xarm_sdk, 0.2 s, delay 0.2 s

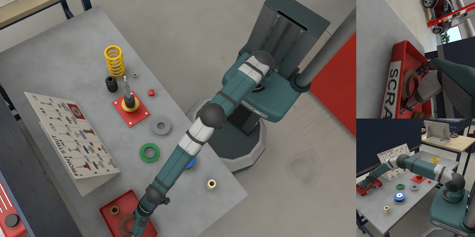R 836 -4 18, 25 -39 -88, 85 53 0, 95, tips 15 -9 124, 19 100 125, 4 101 126. Base. Camera 825 138 1372, -33 -21 -92, -64 77 6
arm.set_servo_cartesian([836.3, -4.1, 18.4, 179.8, 27.9, 122.1])
arm.set_gripper_position(840)
arm.move_thumb(15.3, -9.0, 124.0)
arm.move_index(19.3, 100.4, 125.3)
arm.move_middle(3.9, 101.3, 125.8)
base.move(0.0, 0.0, 0.0)

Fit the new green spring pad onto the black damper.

arm.set_servo_cartesian([836.5, -4.7, 21.0, 180.0, 27.9, 122.2])
arm.set_gripper_position(850)
arm.move_thumb(15.3, -11.7, 123.3)
arm.move_index(21.2, 106.6, 124.1)
arm.move_middle(3.8, 106.6, 125.8)
base.move(-0.1, 0.0, 0.0)
